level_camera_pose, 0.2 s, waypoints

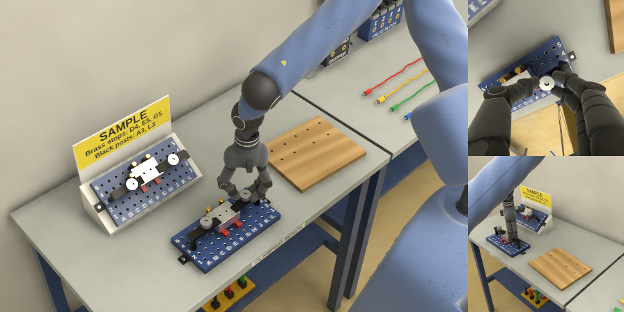R 37 1196 1098, -1 100 0, 99 1 17, 21, tips 0 -23 177, 15 20 178, -15 20 178. Base. Camera 2155, 1 70 72, 100 -1 0
R509799525499600500599501517021t500500500i500500500m500500500 B500500500

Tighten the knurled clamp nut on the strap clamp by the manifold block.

R510799525499600500597501474006t500513495i500490496m500492497
